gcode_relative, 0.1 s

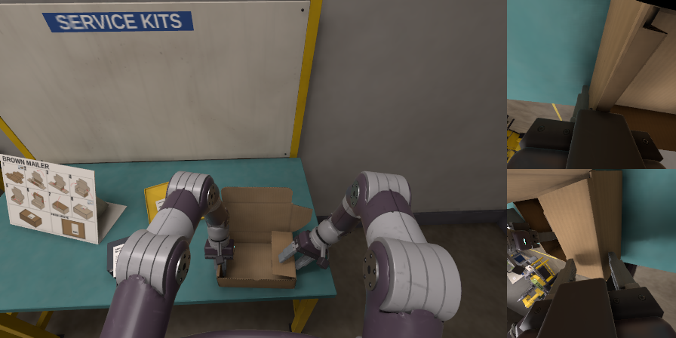R 399 -115 100, -15 59 -79, -2 -80 -60, 63. L 397 122 23, -35 -1 -94, -2 -100 1, 13. Base. Camera 24 1 891, 71 1 -70, 2 -100 0

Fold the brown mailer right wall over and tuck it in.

T1 G91 G1 X-0.3 Y-0.6 Z-4.1 A-3.6 B1.1 C0.5 S54.9
T2 G91 G1 X0.0 Y0.0 Z0.0 A0.0 B0.0 C0.0 S6.6
